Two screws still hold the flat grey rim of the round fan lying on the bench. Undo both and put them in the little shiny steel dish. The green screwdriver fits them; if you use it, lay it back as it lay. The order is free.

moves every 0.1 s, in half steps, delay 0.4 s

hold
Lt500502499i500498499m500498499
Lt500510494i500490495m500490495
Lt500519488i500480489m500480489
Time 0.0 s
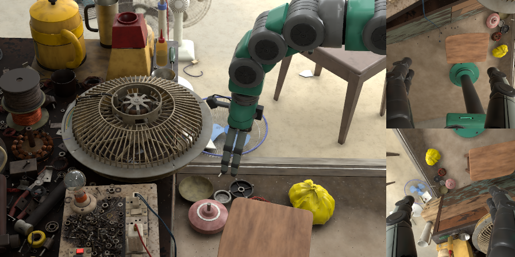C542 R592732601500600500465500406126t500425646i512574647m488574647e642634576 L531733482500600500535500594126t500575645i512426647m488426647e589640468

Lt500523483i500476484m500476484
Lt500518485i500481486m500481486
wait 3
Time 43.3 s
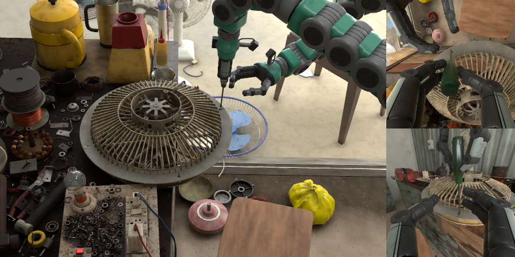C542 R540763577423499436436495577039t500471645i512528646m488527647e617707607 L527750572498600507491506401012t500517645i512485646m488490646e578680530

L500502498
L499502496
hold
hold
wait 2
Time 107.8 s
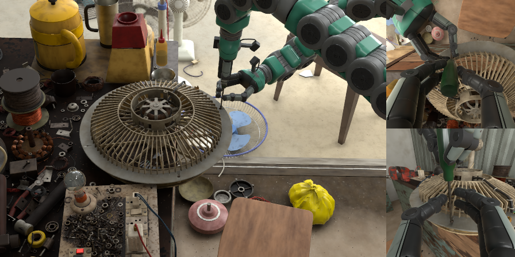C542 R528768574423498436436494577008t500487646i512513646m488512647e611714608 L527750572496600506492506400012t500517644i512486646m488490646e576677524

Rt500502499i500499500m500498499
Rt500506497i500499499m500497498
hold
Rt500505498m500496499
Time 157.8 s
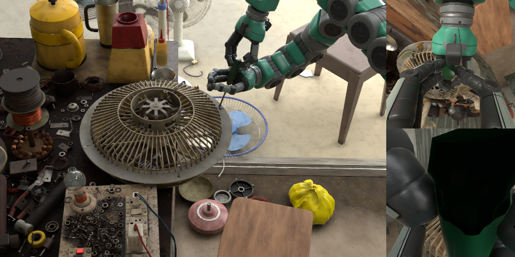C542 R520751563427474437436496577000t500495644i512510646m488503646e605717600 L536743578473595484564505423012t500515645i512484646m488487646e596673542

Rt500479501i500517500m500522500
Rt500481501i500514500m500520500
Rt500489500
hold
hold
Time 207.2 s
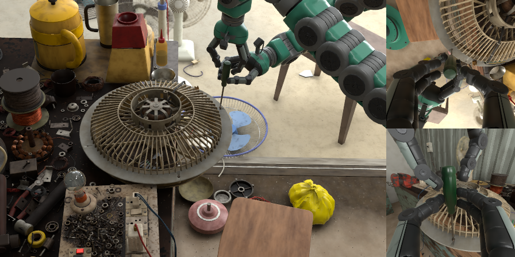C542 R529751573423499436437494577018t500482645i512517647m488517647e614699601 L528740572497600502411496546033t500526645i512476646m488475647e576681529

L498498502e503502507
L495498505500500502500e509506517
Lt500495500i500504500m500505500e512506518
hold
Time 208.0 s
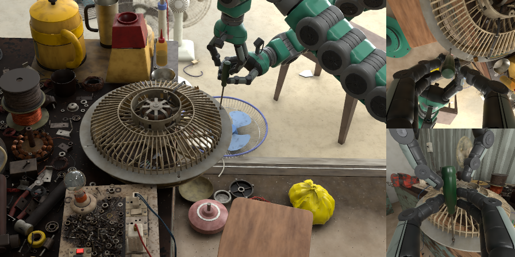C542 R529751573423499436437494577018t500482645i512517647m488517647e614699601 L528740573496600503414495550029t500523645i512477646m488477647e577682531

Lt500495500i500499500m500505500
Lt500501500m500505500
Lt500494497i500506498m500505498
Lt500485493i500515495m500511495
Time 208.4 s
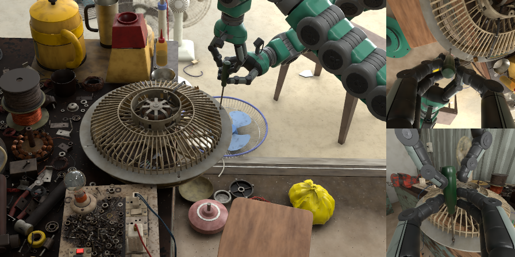C542 R529751573423499437437494577018t500482645i512517647m488517647e614699601 L528740573496600502414495550018t500517645i512481647m488483647e578682531

Lt500480491i500518494m500514494
hold
Lm500511495
Li500517494
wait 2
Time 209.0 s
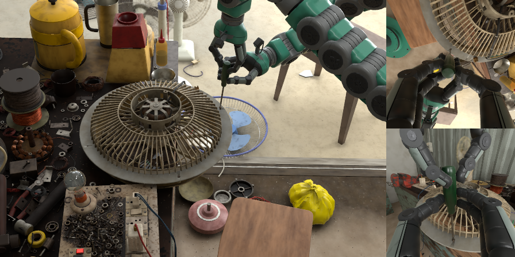C542 R529751573423499436437494577018t500482645i512517647m488517647e614699601 L528740573496600502414495550012t500514645i512482646m488488646e577682531

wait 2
L500500500
Rt500512495i500490496m500489496 L500502500
Rt500504499i500497499m500496499
Rt500499500i500501500m500501500
Rt500499500
Rt500499500i500502500m500502500
Rt500498500i500503500m500502500
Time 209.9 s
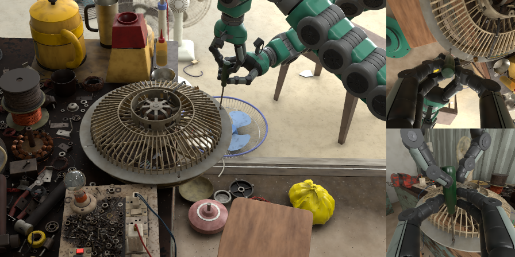C542 R529751573423499436437494577018t500481645i512517647m488517647e614699601 L528740573496600502414495550012t500514645i512482646m488488645e578681531

Rt500495500i500505500m500506500
Rm500505500
Rt500498500
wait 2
Rm500500499
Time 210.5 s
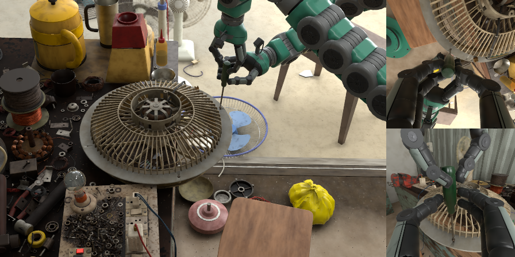C542 R529751573423499436437494577028t500477646i512522647m488522647e614699601 L528740573496600502414495550012t500514645i512482646m488488645e578681531

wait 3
L498502500500506500500
L498500500500512500500
Lt500481491i500519493m500511496
L500500502t500479489i500521492m500513495
Lt500483492i500518493m500510496
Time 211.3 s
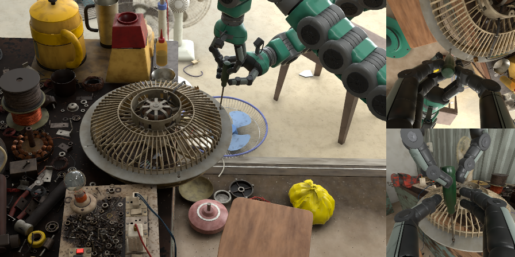C542 R529751573423499436437494577031t500476646i512523647m488524646e614699601 L528740573496600502414495551012t500514644i512482646m488488645e577682531

hold
hold
hold
L500502500500496500500
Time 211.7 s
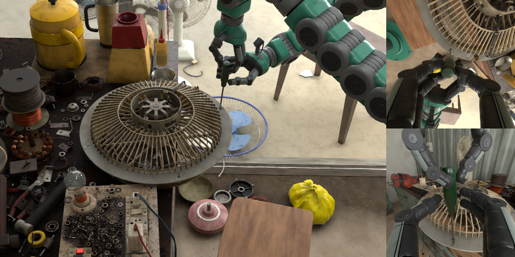C542 R529751573423499436436494577031t500476646i512523647m488524646e614699601 L528740573496600503416495555011t500514644i512482646m488488645e577683531

L498502498502478500500
L498502498504452497500e496488489
L497502496506420497500t500480490i500520492m500512495
L497502493507396495500t500478488i500522491m500514494
L501502496507384495500t500475487i500524490m500516493
L499502492507380495500
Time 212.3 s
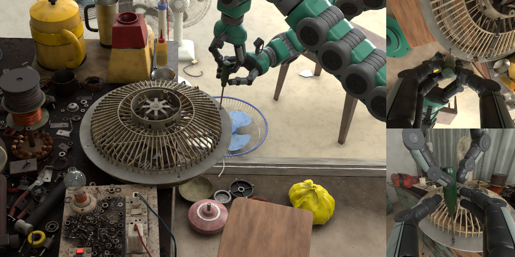C542 R529751573423499436436494577031t500476646i512523647m488524646e614699601 L528740573496600503409495541012t500514644i512482646m488488646e577681531

R500500500 L501502496507380495500t500476487e520496508
L501502496507380495500e521508512
L503502495505380495500e521520516
L503502495505380495500e518530519
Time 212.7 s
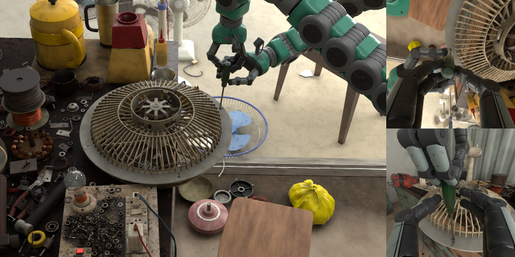C542 R529751573423499436436494577031t500476646i512523647m488524646e614699601 L527741571497600505406499465011t500513644i512482646m488488645e579678530

L504502497505380495500e518534519
L504502499505380495500e515526515
L504502499505380495500e514514512
L506502499507380495500e516508509
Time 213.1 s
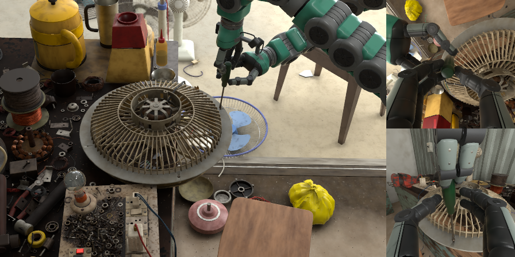C542 R529751573423499436436494577031t500476646i512523647m488524646e614699601 L528740570496600507465505407011t500513644i512482646m488488645e583682532

R502500498502500502500 L506502499507380495500e514506508
L506502501507380495500e510504508
L504502501505380493500e506504509
L503502504505380493500e503502507
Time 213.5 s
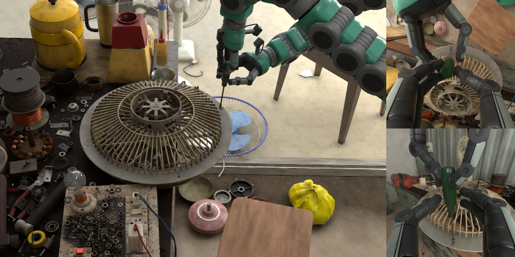C542 R529751573423499436436494577031t500476646i512523647m488524646e614699601 L528741570494600507547510412011t500513644i512482646m488488645e586685535

L503502504507380495500e503500507
L501500504507380495500e501498504
R500498500 L501500504507380495500e497498505
L499502504507380493500e492496501
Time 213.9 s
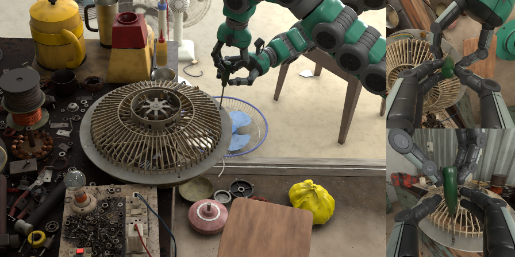C542 R529751573423499436437493577031t500476646i512523647m488524646e614699601 L530741571492600506597509478011t500513644i512482646m488488645e587685536

L501502506507382493500e490494500
L499500504507386495500e487494498
L499502504507390495500e489486494
L496502503507392495500e485468483
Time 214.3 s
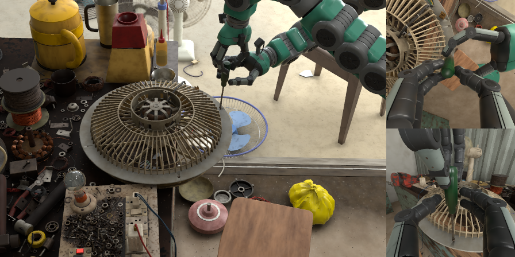C542 R529751573423499436437493577031t500476646i512523647m488524646e614699601 L530740571492600504581504558011t500513644i512482646m488488645e587685537

L496500503507394495500e479460475
L494500501507394495500i500525489e478482482
R500500500 L496500499507400495500e481494483
L496500501505418495500e483496487
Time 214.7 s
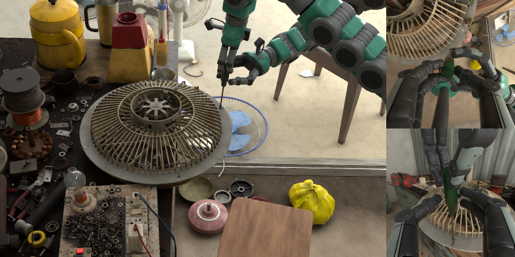C542 R529751573423499436437493577031t500476646i512523647m488524646e614699601 L529740572493600503516499599011t500513644i512482646m488488645e585681536

L498500500504444497500
L498502500504472497500
L498502500502492500500
hold
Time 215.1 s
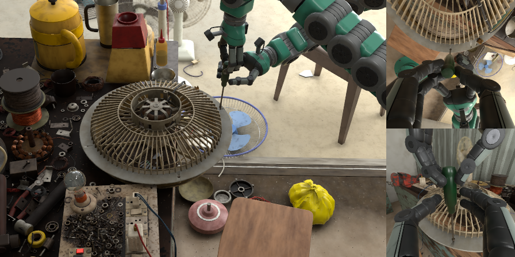C542 R529751573423499436437493577031t500476646i512523647m488524646e614699601 L528740572495600502450496587011t500513644i512482646m488488645e581679533

hold
Rt500506500i500494500m500496501
hold
Rt500506500i500494500m500495500
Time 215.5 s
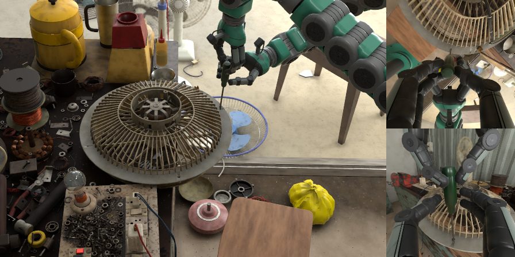C542 R529751573423499436437493577031t500476646i512523647m488524646e614699601 L528740572495600502440495580011t500513644i512482646m488489645e580679532

Rt500506500i500494500m500494500
Rt500501500i500499500m500494500
Rm500494499
Rt500508497i500494498m500496498
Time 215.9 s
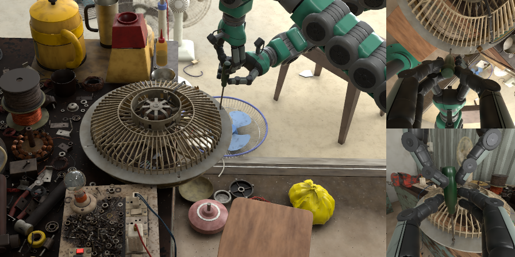C542 R529751573423499436437493577022t500481646i512519647m488520647e614699601 L528740572495600502440495580011t500513644i512482646m488489645e580679532

Rt500515494i500489496m500492496
Rt500520492i500485495m500488495
Rt500518492
Ri500486495
Rt500517493
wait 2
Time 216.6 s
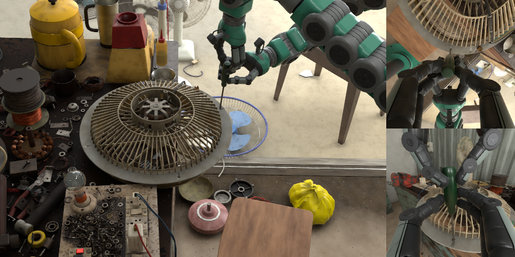C542 R529751573423499436436493577017t500483646i512517647m488517647e614699601 L528740572495600502440495580011t500513644i512482646m488488645e580679532

Lt500486494i500515495m500508497
Lt500499500i500502500m500501500
Lt500501500i500499500m500499500
L500502500t500501500i500498500m500499500
Lt500501500i500498500m500498500
Lt500502500i500498500m500497500
Lt500509500i500493500m500489500
Lt500511500m500488500
Lt500507500i500497500m500491501
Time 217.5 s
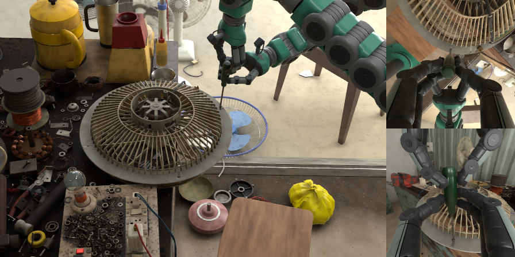C542 R529751573423499436437493577017t500483646i512517647m488517647e614699601 L528741572495600503440495580016t500516645i512479647m488486646e581679532

Li500501500m500497501
L500498500500510500500
L499494496498530500500
L499494494498558500500
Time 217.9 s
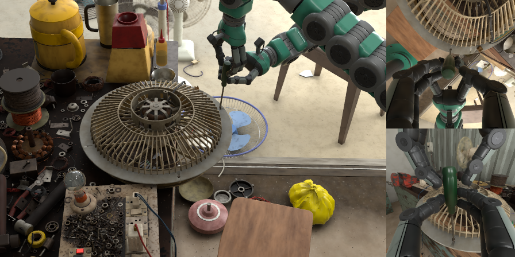C542 R529751573423499436437493577017t500483646i512517647m488517647e614699601 L528741572495600503440495580034t500525645i512473647m488476646e581679532

L499496496496588503500
L502498500495608505500
L502500500493616505500
L502502500495618505500
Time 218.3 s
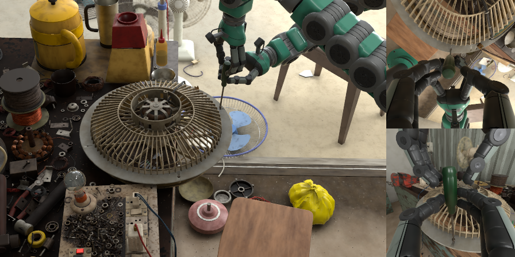C542 R529751573423499436437493577017t500483646i512517647m488517647e614699601 L528740572495600503458496591033t500526645i512475647m488476647e580678531

L502502498495618505500
L502500498495618505500
L502500498495616505500
L499500496495616505500e487508476
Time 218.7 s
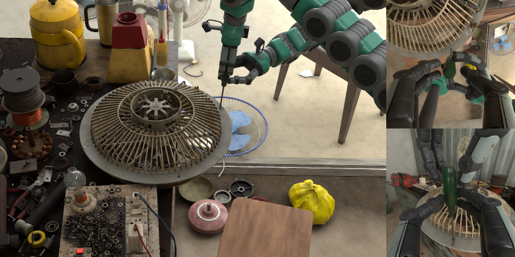C542 R529751573423499436437493577017t500483646i512517647m488517647e614699601 L528740572494600503536500593033t500526645i512475647m488476647e579674528

L499500496495616505500
L499500496495616505500
L500500498494612503500e489510486
L498500498494608503500e490508492
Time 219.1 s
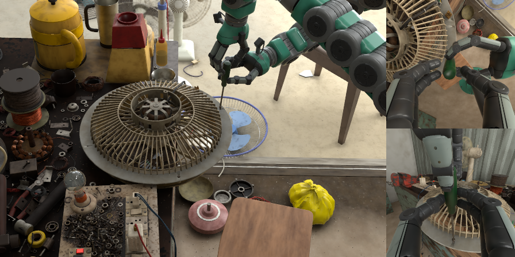C542 R529751573423499436437493577017t500483646i512517647m488517647e614699601 L529740571492600504593506536033t500526645i512475647m488476647e578673524

L498502500494606503500e491506494
L498502498495606505500e495502495
L498502500495606505500e500494500
L498500498495606505500e496498503
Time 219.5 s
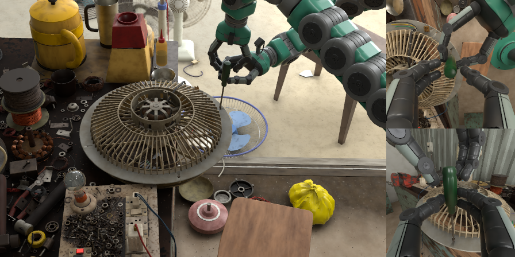C542 R529751573423499436437493577017t500483646i512517647m488517647e614699601 L529739571493600506590509458033t500526645i512475647m488476647e576676521

L498500500495606505500e495502505
L498500502495608505500e495506507
L498500502495608505500e496506509
L498500500495606505500e498506511
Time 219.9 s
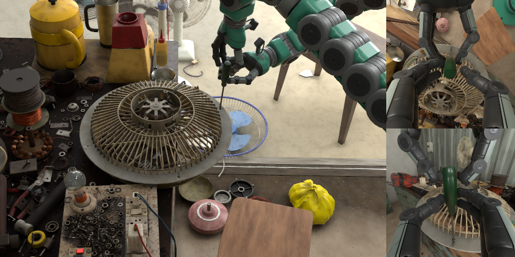C542 R529751573423499436437493577017t500483646i512517647m488517647e614699601 L528740570495600507537509407033t500526645i512475647m488476647e575676521

L498500502495606505500e501504514
L498498502495606505500e503504516
L500498502495606507500e503506516
L500500502493608507500e500510512
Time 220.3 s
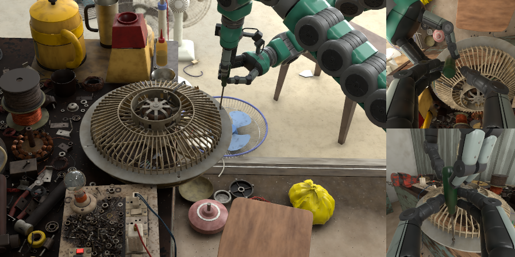C542 R529751573423499436437493577017t500483646i512517647m488517647e614699601 L528740571497600507462505408033t500526645i512475647m488476647e574677522

L500500502493610507500e503512514
L500500502495612505500e505508517
L500500502495608505500e500512512
L501500504495590505500e504508509
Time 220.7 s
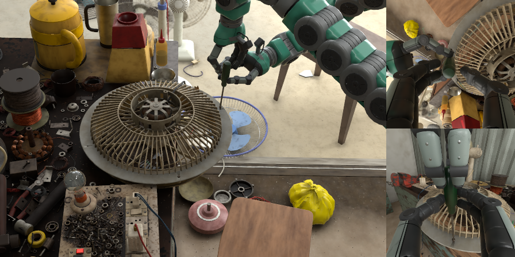C542 R529751573423499436437493577017t500483646i512517647m488517647e614699601 L528740571497600505405499469033t500526645i512475647m488476647e574678525

L500502500497566505500e503502506
L502502502498536502500
L500502498498512500500
L500500500
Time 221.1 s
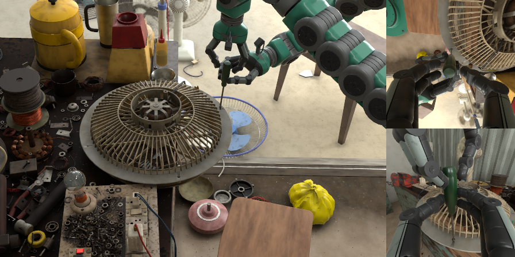C542 R529751573423499436437493577017t500483646i512517647m488517647e614699601 L527739571497600504405496531033t500526645i512475647m488476647e575680527

L500502502500500500500
hold
hold
L500500500t500498501i500503500m500503500
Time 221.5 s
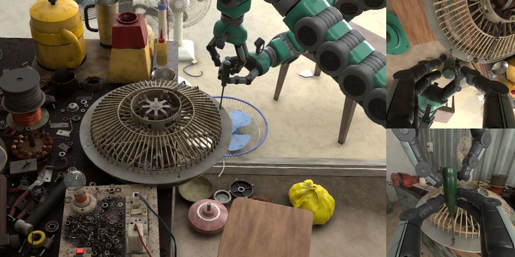C542 R529751573423499436437493577017t500483646i512517647m488517647e614699601 L528740572497600503411496546033t500526645i512475647m488476647e575681528

Lt500496501i500505500m500505500
Lt500496500i500505500m500505500
Lt500494500i500505500m500505500
Lt500494500i500505500m500505500
Lt500495500i500505500m500505500
